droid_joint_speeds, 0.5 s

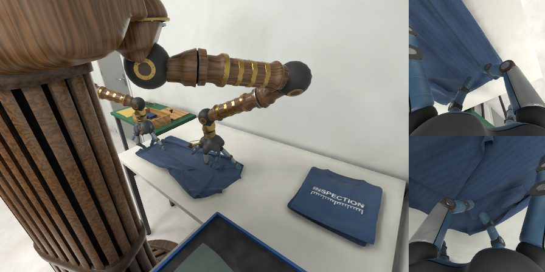R joints 66 83 -133 131 45 -65 96, 445 -299 50, 13 -4 -99, 95 -28 13, 26, tips 0 -23 179, 146 0 157, 0 23 179, -146 0 157. L joints 46 78 -121 117 64 -69 63, 519 166 59, 0 0 -100, -96 28 0, 30, tips 0 25 179, 146 0 157, 0 -24 179, -146 0 157. Torso joints 440. Base. Camera -422 -579 694, 83 31 -47, 31 -95 -8

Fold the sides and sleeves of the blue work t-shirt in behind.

[-0.01, -0.07, -0.06, -0.06, -0.09, 0.01, 0.01, 0.87, 0.000, 0.000, 0.000, 0.000, 0.000, 0.000, 0.000, 0.000, 0.000, 0.000, 0.000, 0.000, -0.07, -0.03, -0.09, -0.09, -0.04, 0.11, -0.25, 0.85, 0.000, 0.000, 0.000, 0.000, 0.000, 0.000, 0.000, 0.000, 0.000, 0.000, 0.000, 0.000, 0.001, 0.000, 0.000, 0.000]
